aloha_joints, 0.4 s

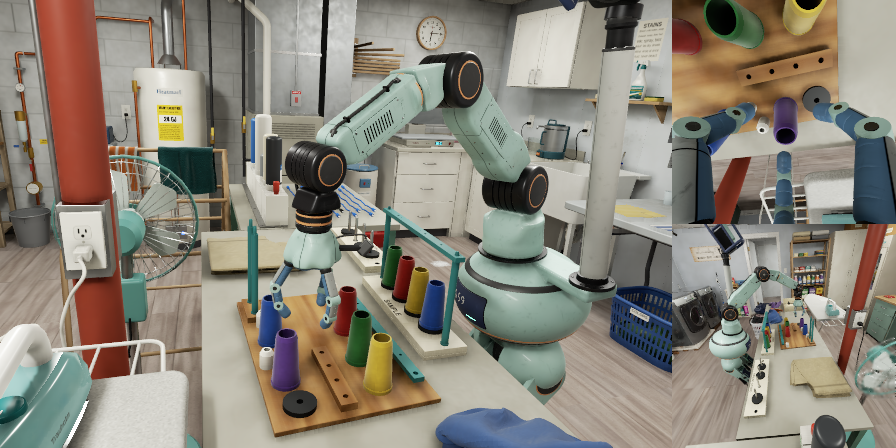R joints -24 38 75 -4 60 -26, 529 243 155, -1 -1 -100, 61 79 -1, 69, tips 0 -42 147, 37 21 147, -36 21 146. Torso joints 270. Base. Camera 683 919 525, -26 -92 -29, -97 25 5
[-0.427, 0.664, 1.310, -0.077, 1.051, -0.450, 0.48, 0.000, -0.042, 0.147, 0.037, 0.021, 0.147, -0.036, 0.021, 0.146, 0.270, 0.000, 0.000, 0.000]

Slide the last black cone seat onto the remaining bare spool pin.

[-0.488, 0.878, 1.083, -0.079, 1.059, -0.375, 0.49, 0.000, -0.043, 0.147, 0.037, 0.021, 0.147, -0.037, 0.021, 0.146, 0.270, 0.000, 0.000, 0.000]
